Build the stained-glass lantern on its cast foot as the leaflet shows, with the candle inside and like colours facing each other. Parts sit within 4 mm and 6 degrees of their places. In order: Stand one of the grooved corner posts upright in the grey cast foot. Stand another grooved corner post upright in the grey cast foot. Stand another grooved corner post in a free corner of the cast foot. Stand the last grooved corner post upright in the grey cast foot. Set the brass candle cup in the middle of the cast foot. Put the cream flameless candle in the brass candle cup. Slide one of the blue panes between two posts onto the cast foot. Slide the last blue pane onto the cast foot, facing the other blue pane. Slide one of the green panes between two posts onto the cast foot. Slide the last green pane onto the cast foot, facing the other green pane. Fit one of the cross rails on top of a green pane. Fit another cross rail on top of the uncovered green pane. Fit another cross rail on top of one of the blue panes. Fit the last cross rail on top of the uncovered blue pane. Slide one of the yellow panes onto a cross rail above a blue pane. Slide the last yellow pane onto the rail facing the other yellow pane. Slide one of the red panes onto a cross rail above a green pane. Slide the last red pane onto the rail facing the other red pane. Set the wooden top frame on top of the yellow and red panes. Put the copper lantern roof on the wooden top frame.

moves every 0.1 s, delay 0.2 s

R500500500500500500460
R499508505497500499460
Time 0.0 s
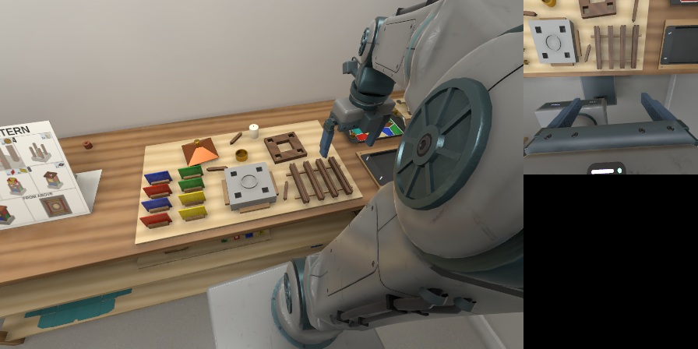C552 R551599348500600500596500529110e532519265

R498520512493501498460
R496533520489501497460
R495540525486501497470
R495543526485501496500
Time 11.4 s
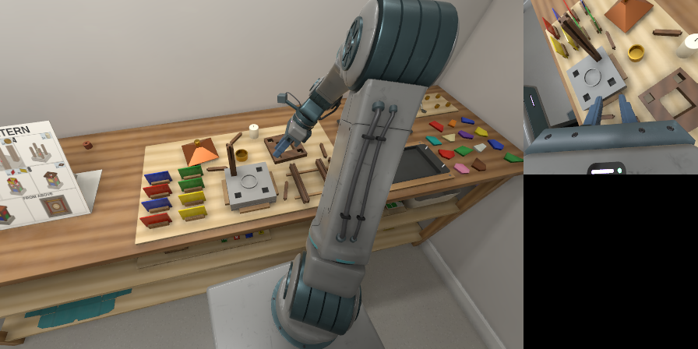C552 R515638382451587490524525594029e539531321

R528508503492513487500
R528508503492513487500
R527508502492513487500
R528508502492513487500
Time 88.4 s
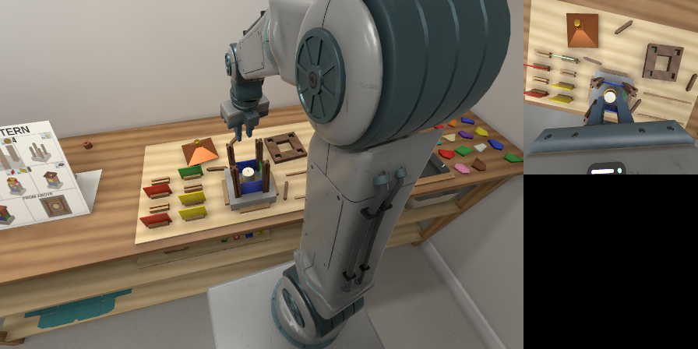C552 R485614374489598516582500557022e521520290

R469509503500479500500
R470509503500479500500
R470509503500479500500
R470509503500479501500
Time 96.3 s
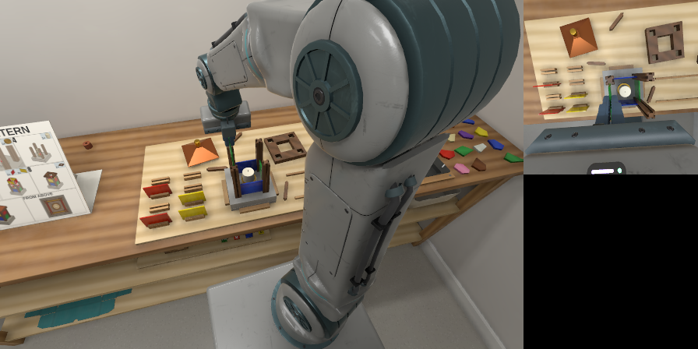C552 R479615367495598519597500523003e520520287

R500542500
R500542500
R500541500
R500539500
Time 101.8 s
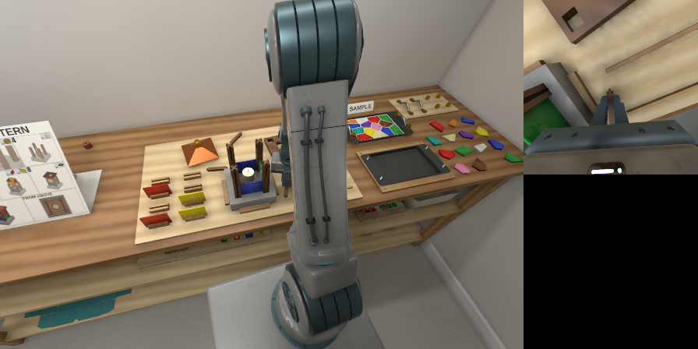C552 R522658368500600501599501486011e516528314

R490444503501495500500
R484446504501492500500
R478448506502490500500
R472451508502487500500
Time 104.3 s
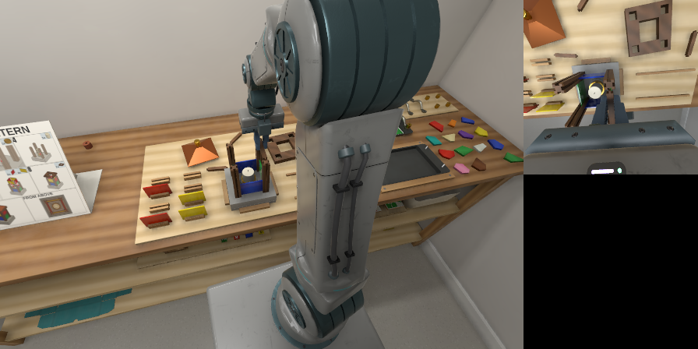C552 R500624373499600501597500524011e517522298

R500530500
R500533501
R500531501
R500524500
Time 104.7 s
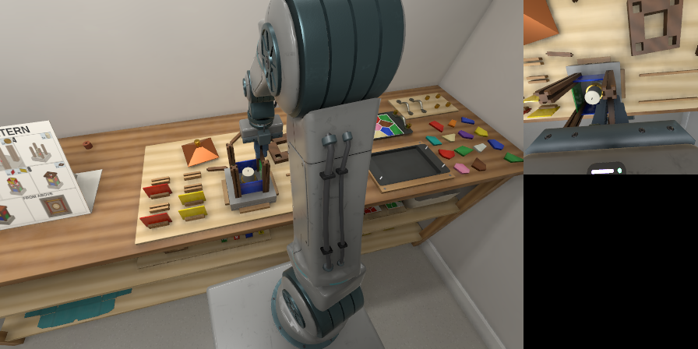C552 R500635373500600501597500523011e514524304

R500516500
R500508500
hold
hold
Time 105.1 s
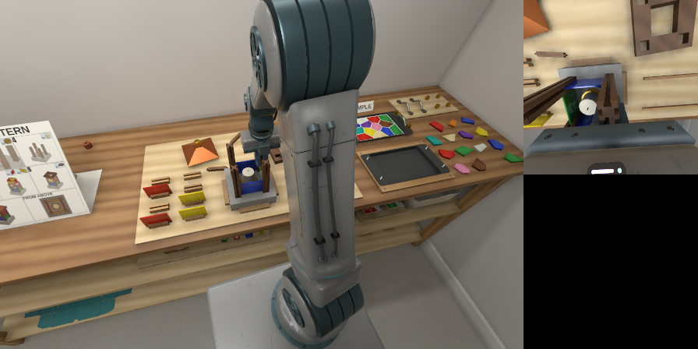C552 R500643374499600501597500523011e512526308

R500500500500500500515
hold
R500500500
hold
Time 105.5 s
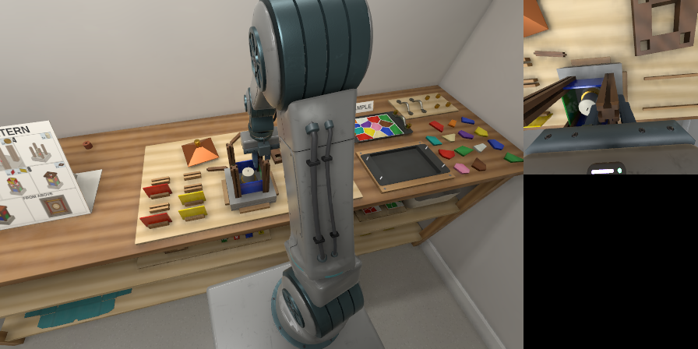C552 R500643374500600501597500523026e512526308

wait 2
R500483500
R500466500
R500450500
R500446500
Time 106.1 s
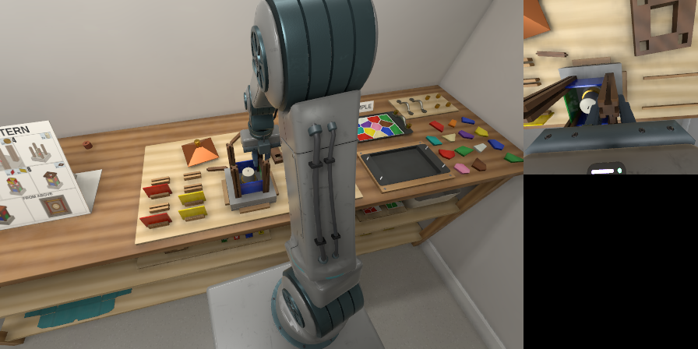C552 R500637373500600501597500523026e514524304

R499443503500501500500
R497448507500503500500
R491471521500509500500
R484499535499514500500
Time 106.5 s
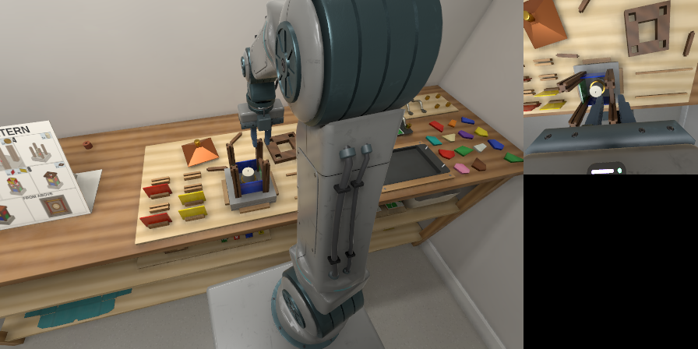C552 R500615375499600501598500522026e519521296

R479522544499518500500
R479531546500518500500
R480533544500518500500
R480533544500518500500e471529544
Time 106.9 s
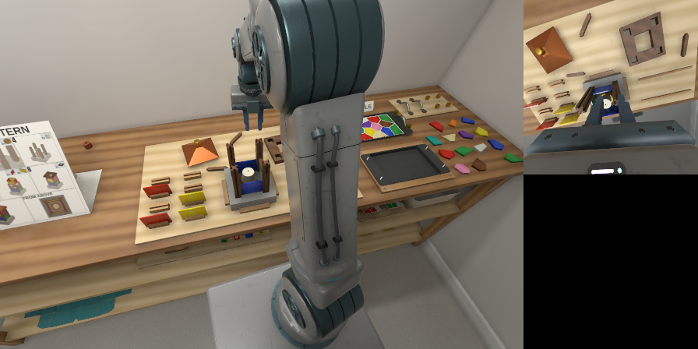C552 R493619390500600500600500500026e511527310

R480534544500518500500
R479534543501518500500
R480534544501518501500
R480534544501518501500
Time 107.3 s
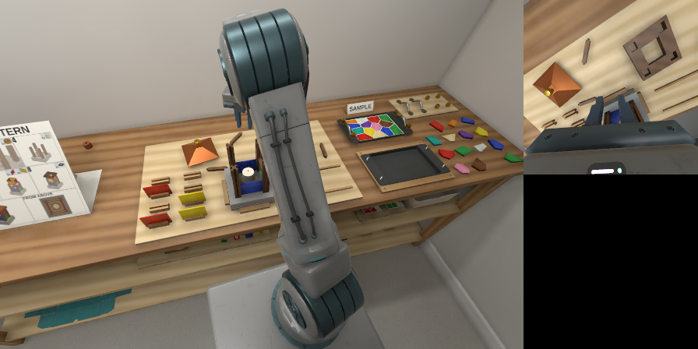C552 R483633409500600500596500473026e500540327

R480534544501518501500
R481535541501517500500
R486536531501512500500
R492535518500507500500
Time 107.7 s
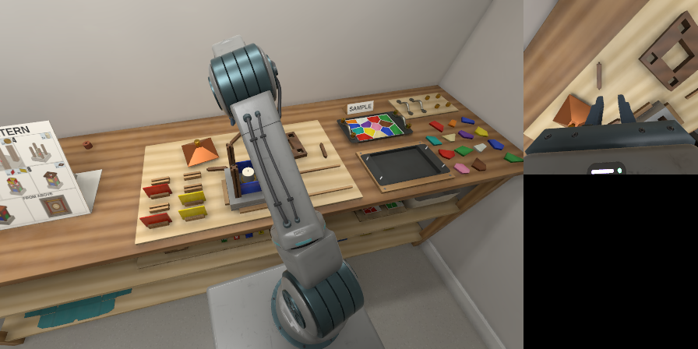C552 R476645424499600500588501453026e492557343

R497522508
R499509503
R499500500501501501500
R500500499
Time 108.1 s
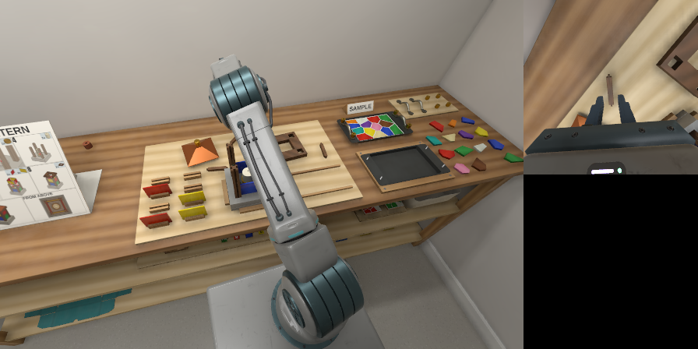C552 R474655429499600500585500447026e491566348

hold
hold
R500511500
R500522500
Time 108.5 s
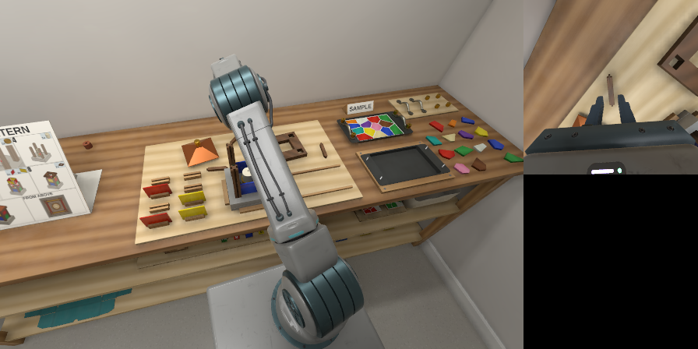C552 R474655429499600500585501447026e491566348

R500529500
R500525500
R500517499
R500509500
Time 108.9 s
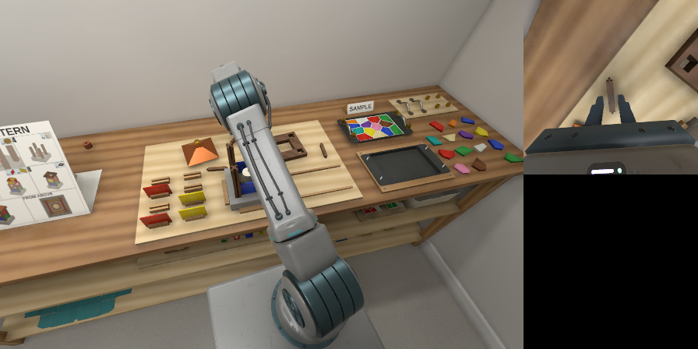C552 R474664429499600500585501447026e490570350

R500503500
hold
R500500500500500500474
hold
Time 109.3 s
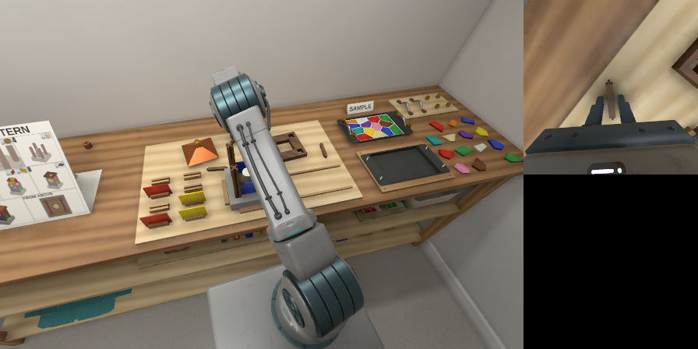C552 R474667429499600500585501447026e490571351

hold
hold
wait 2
R500483500
R500466499
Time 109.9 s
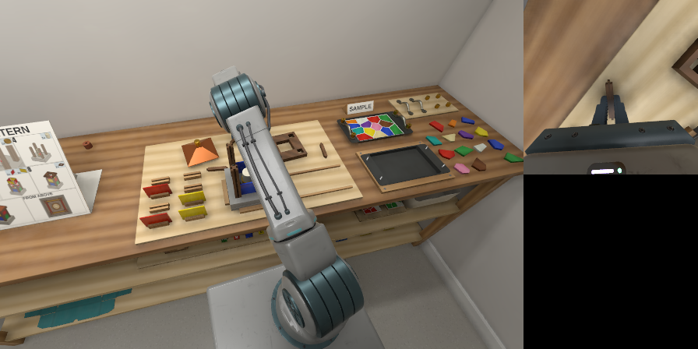C552 R474666429499600500585501447011e490571351

R500450498
R501447495500499500500
R501445490500496500500
R502447482500494499500
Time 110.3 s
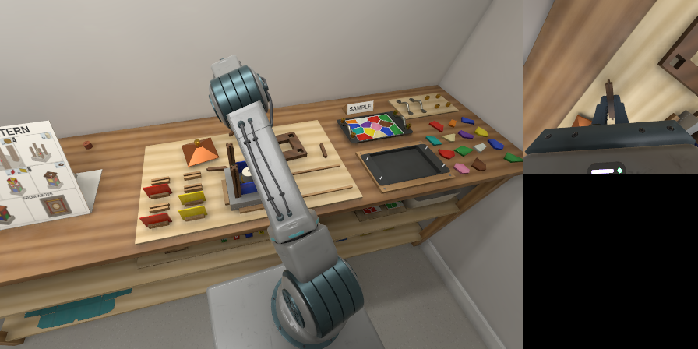C552 R474647428499600501585501448011e491563346

R502451473501491499500
R502457465501488500500
R503464457501484500500
R504471452501483499500
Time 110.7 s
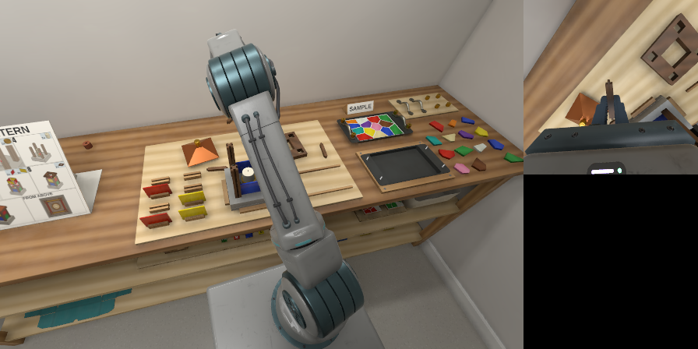C552 R475630418499600502591502458011e494548335

R504477449501482499500
R504480447500481499500
R505481446500481500500
R505482446501481500500
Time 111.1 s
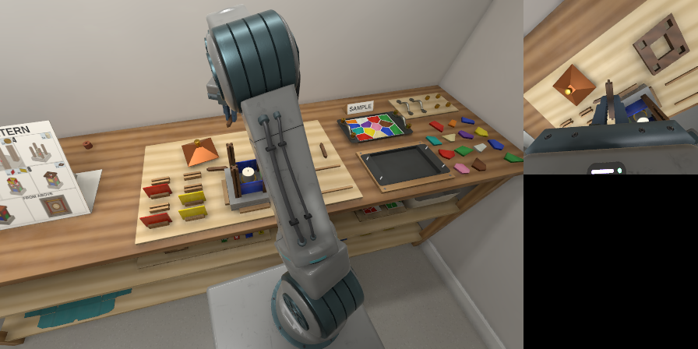C552 R476620398499600504598502481011e501533317

R504482446501481500500
R504484447501481499500
R504494451501482499500
R503506456501484499500
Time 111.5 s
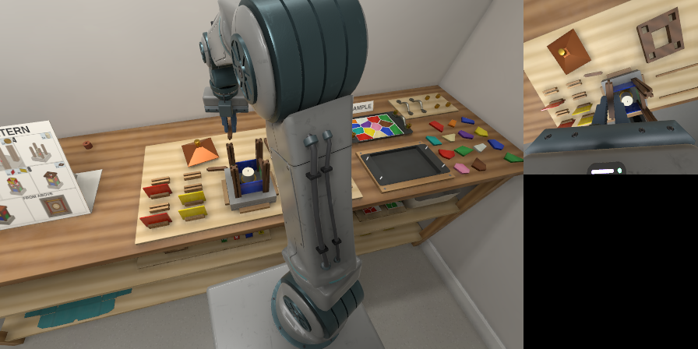C552 R478613377498600506600501508011e512523298

R502517472500490500500
R501522488
R500517498
hold
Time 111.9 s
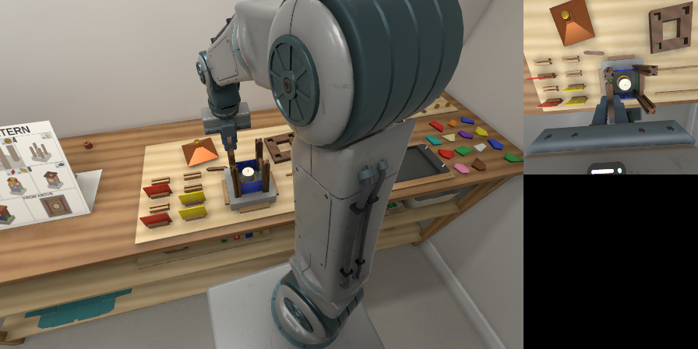C552 R479618365498600506597501523011e517521291

hold
hold
hold
hold
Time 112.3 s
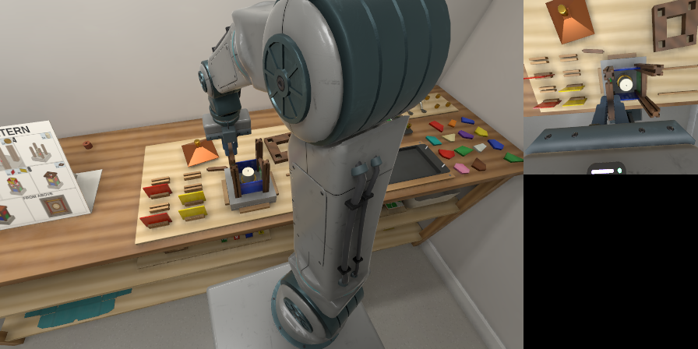C552 R479620364498600506597501523011e516521291

R500502500500499500500
R500504500499499500500
R500506500
R500505500
R501504499
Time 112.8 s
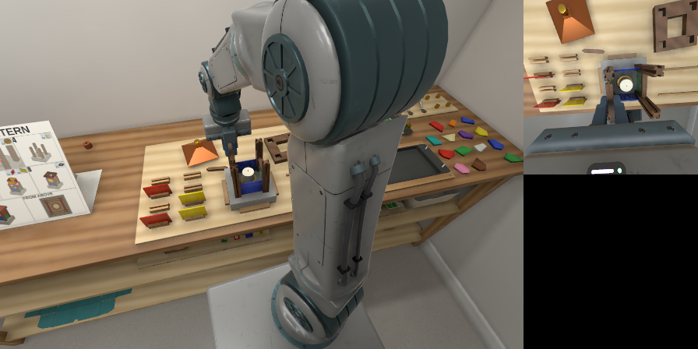C552 R479621364498600505597501524011e516521292

R501502498
R500503499497500499500
R499505500494500498500
R500510501
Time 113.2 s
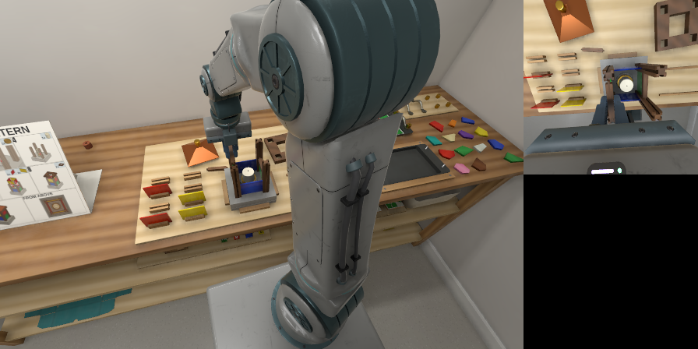C552 R479622364498600505597501524011e515521293

R500515500
R501523499499500500500
R500530500
R500533501500500500500e485507514
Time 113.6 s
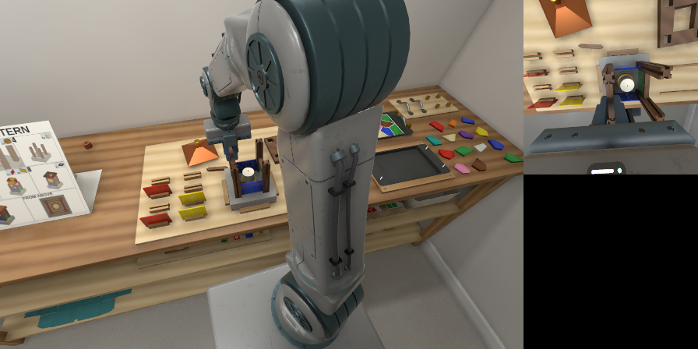C552 R479627364499600500597501524011e512523298

R500531500
R500524499
R500517501
R501508501
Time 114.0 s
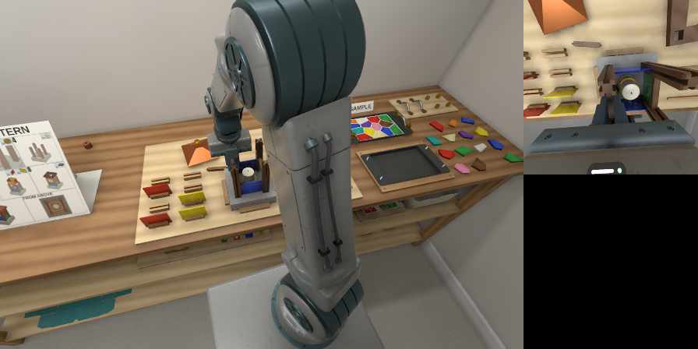C552 R479640364500600499597501524011e506525303

hold
hold
R500500500
hold
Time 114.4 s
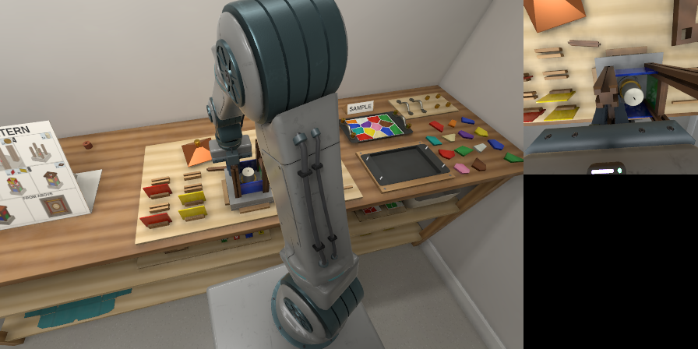C552 R479643364499600500597501524011e506526304

R500500500500500500515
hold
R500500500
hold
hold
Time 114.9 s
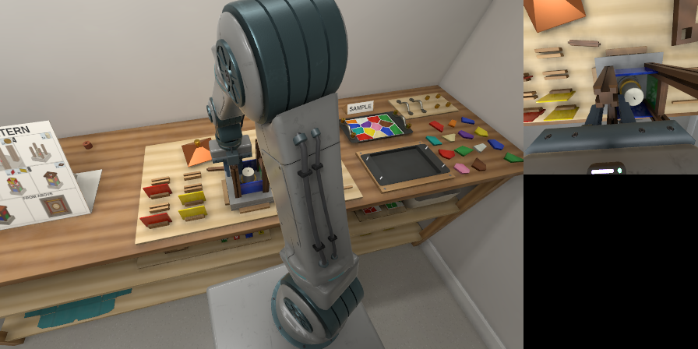C552 R479643364499600500597501524026e506526304

hold
R500483500
R499464501500499500500
R498448502500496500500
R496447504500492500500
R494455508500486500500
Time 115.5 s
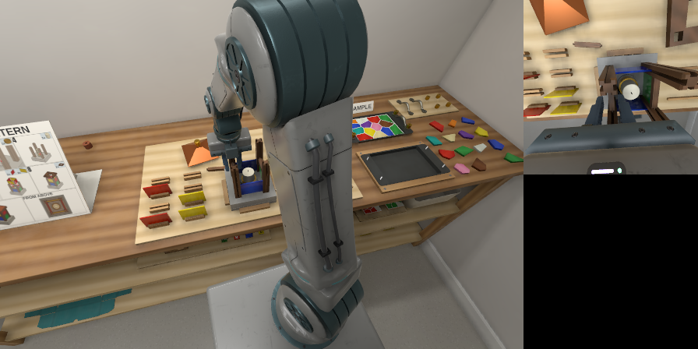C552 R479631365499600500597501525026e510523299

R492467510500482500500
R491483512499480500500
R490494512499480500500
R490501512500480500500
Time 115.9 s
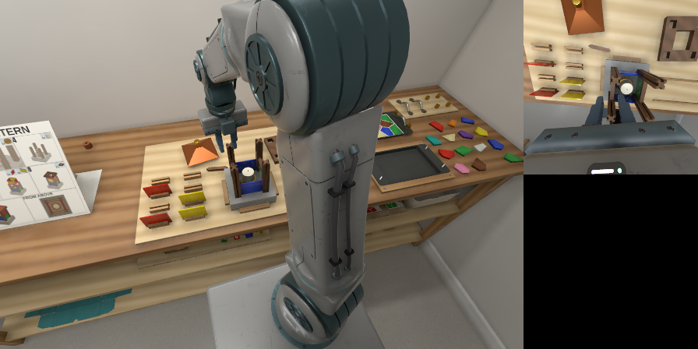C552 R476616368499600500589501546026e512522297

R490502511500480500500
R491503511500480500500
R491504512500480500500
R491503512501480500500
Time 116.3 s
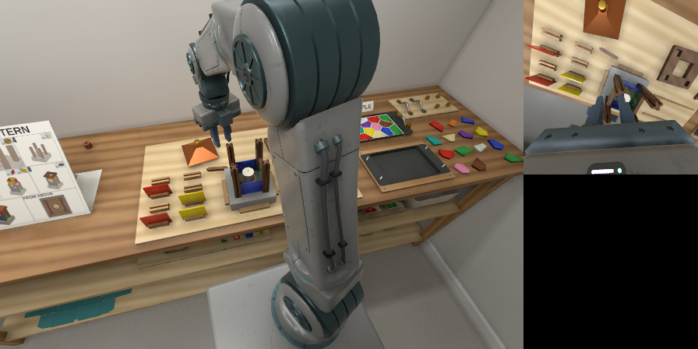C552 R472617373500600499572501569026e509524301

R490503511500480500500
R490502512500480501500
R491503512500480501500
R491503511501480500500
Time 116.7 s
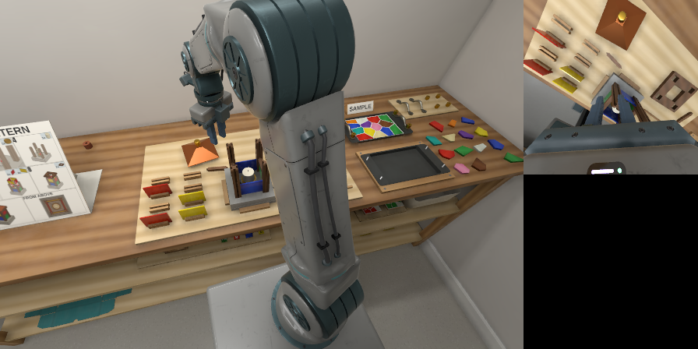C552 R468618377500600499550501586026e507526306

R491503511501480500500
R490503512500480500500
R491504512500480500500
R491511511500480500500
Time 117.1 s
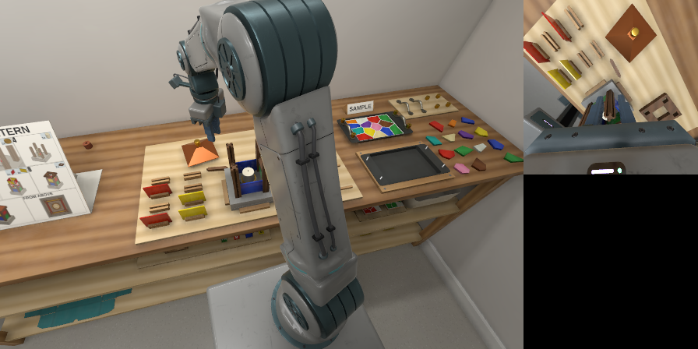C552 R465619382500600500524500597026e505529311

R491520511500481500500
R492536510500483500500
R493549508500486501500
R496556505500491501500e485517521
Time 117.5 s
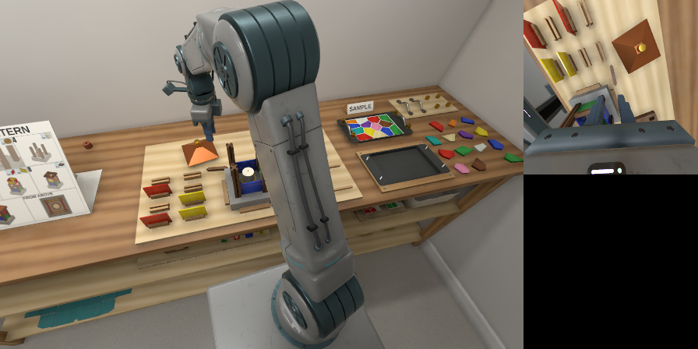C552 R460630387500600499495501600026e501533317

R498556503e485518520
R499549500501499500500
R500538500
R501521500
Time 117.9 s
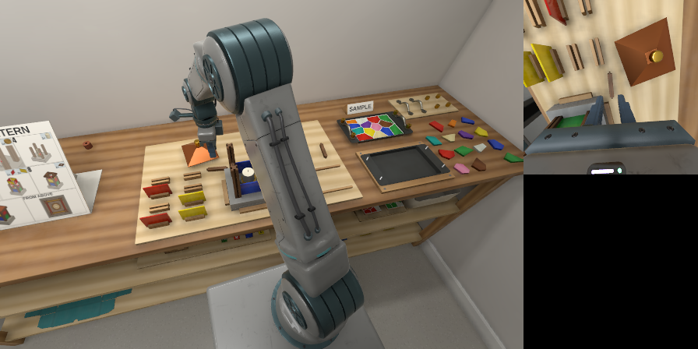C552 R460649388499600499490501599026e496540326

R500508500500500500500
hold
R500499500
hold
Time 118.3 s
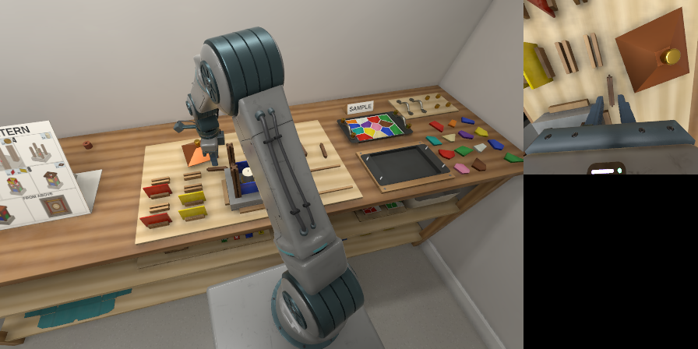C552 R460655388499600500490500599026e495542328

hold
R500511500
R500523500
R500529500
R500526500
R500517500
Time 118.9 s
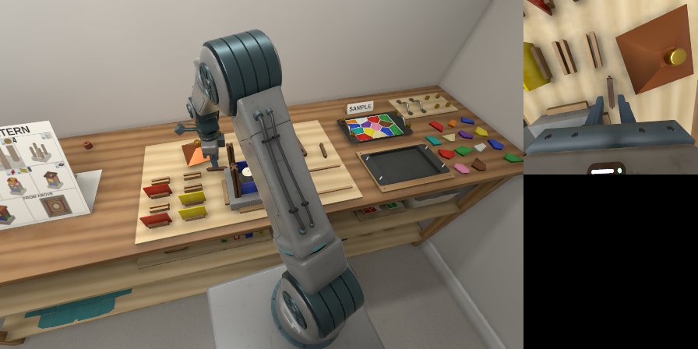C552 R459660388500600500490500599026e493545331

R500509500
R500502500
hold
hold
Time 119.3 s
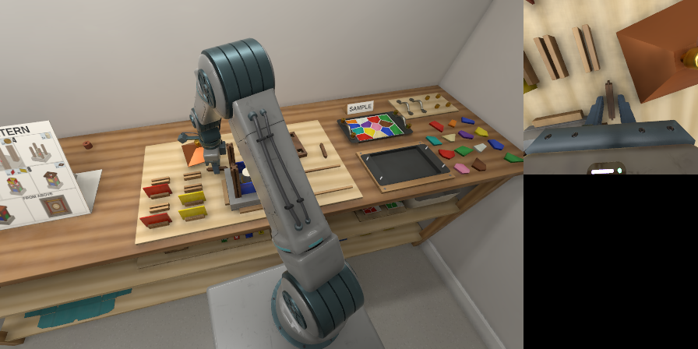C552 R459667388500600500490500599026e492548333

R500500500500500500474
hold
hold
hold
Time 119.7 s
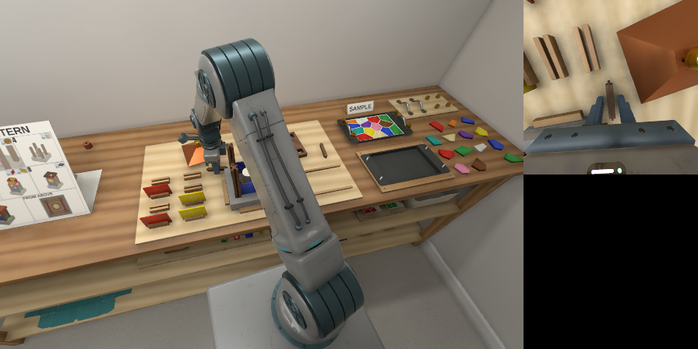C552 R459667388499600500490500599011e492548333

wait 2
R500483500
R500465500
R500449500
R501445500
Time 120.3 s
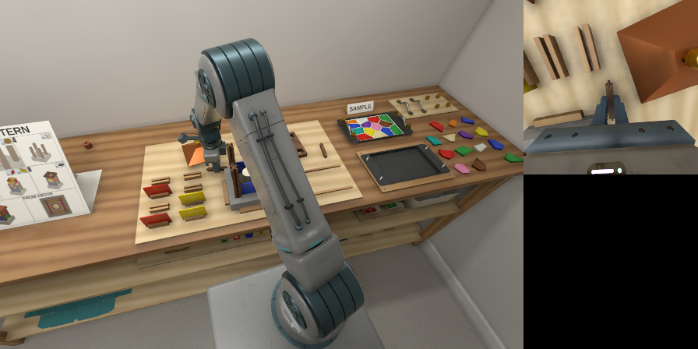C552 R459663388499600500490500599011e494545330

R503442500
R507441498500499500500
R514444494500498501500
R522448491500497501500
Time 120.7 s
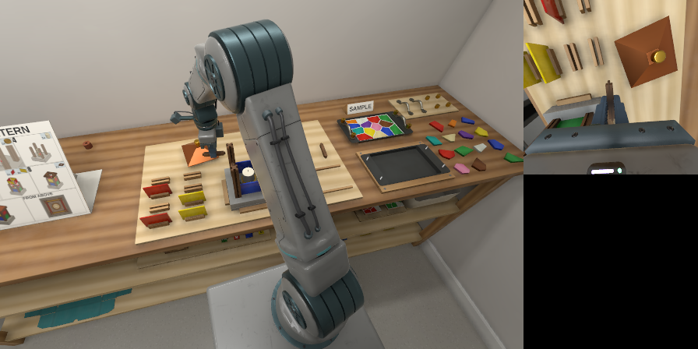C552 R460641388499600500490500599011e500536321

R533456488499496502500
R541464486499495503500
R547474483499494503500
R546484482499494503500
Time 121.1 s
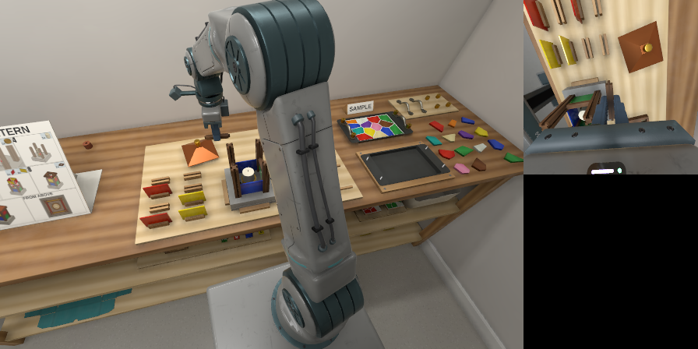C552 R473619383496600500484500599011e511527310

R535501486499495502500
R520515493
R508516498
hold
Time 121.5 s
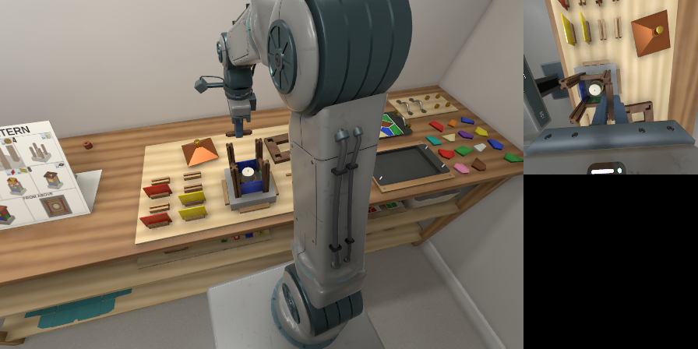C552 R486617378493600499477500597011e517524304

hold
hold
hold
hold
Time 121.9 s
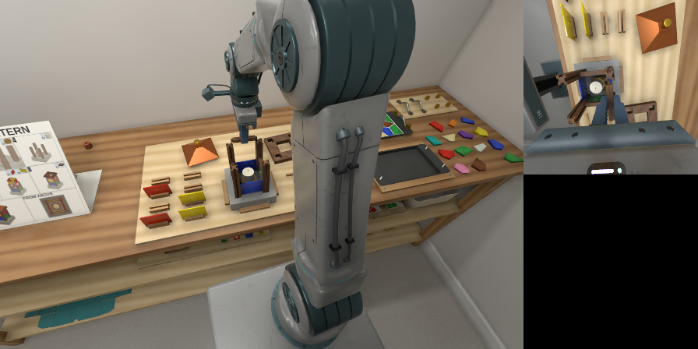C552 R487620378493600498477500597011e518524304

R499502500500499501500
R499505501
R500506501500500501500
R500506500
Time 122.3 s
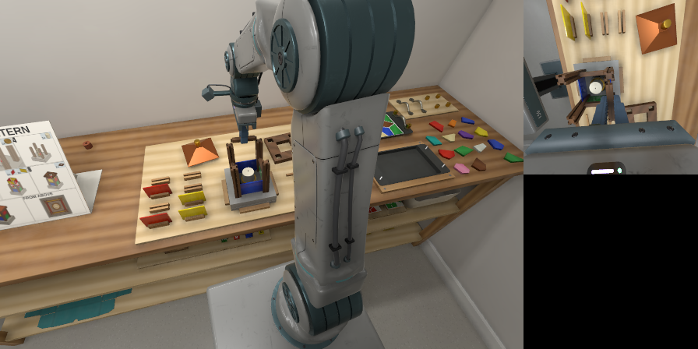C552 R487621378493600498476500597011e518524304

R501504500
hold
R501503501501500497500
R501505500501500494500
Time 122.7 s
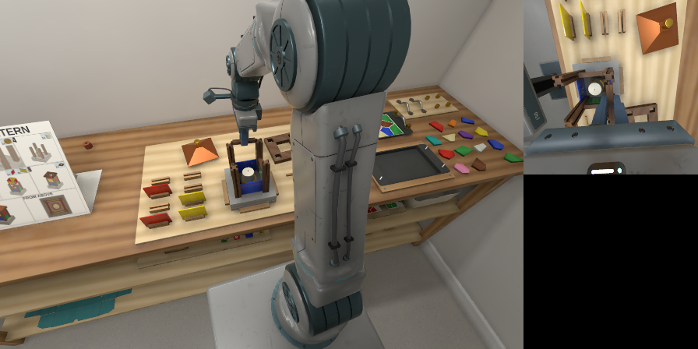C552 R487622378492600499477500597011e518524305

R500510500501500495500
R500515500
R500524500
R500530500
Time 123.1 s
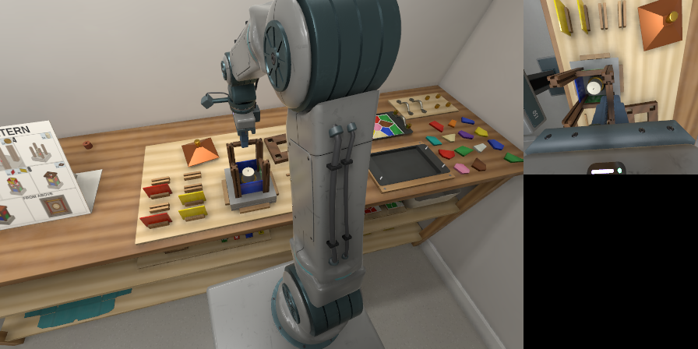C552 R487626378498600500477500597011e516525306

R499532500e490507514
R500530500
R500524500
R500517500
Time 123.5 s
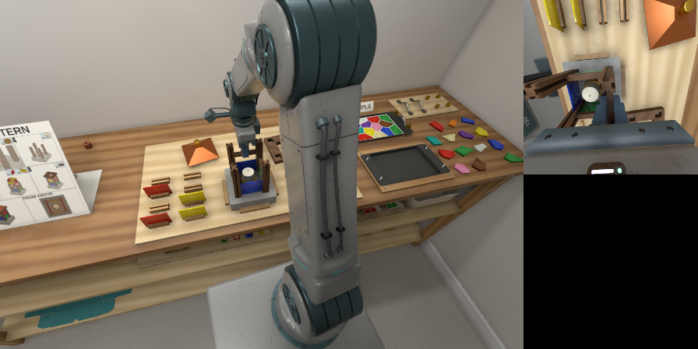C552 R487638378497600500477500597011e513527312

R500508500
hold
hold
R500501500
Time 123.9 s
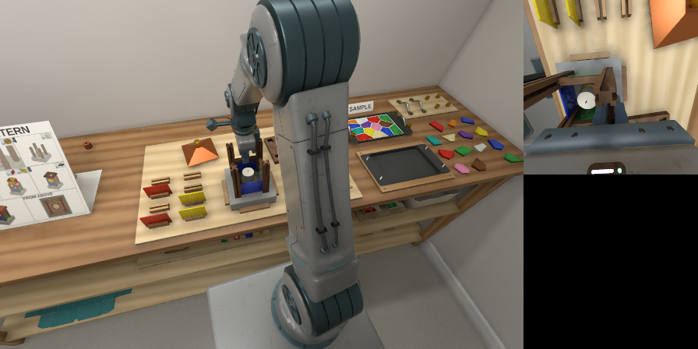C552 R487643378498600500477500597011e512529314

hold
R500501500500500500515
hold
hold
hold
